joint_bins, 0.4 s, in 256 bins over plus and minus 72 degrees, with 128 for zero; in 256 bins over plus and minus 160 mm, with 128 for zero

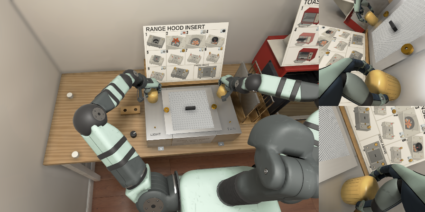R joints 133 32 48 111 51 11 -35, 543 -182 173, 7 -21 -98, 96 27 1, 48, tips 11 8 104, 21 69 105, 5 69 105, -8 36 46. L joints 136 36 27 95 10 -34 -80, 541 187 175, 2 1 -100, -43 90 0, 48, tips 12 -8 104, 21 -69 105, 5 -69 105, -9 -37 47. Torso joints 743. Base. Camera 23 204 975, 48 -5 -87, -8 -100 1

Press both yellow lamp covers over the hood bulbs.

128 129 131 129 131 128 128 106 128 128 128 128 128 128 128 128 128 128 128 128 130 129 128 130 128 128 128 106 128 128 128 128 128 128 128 128 128 128 128 128 128 128 128 128
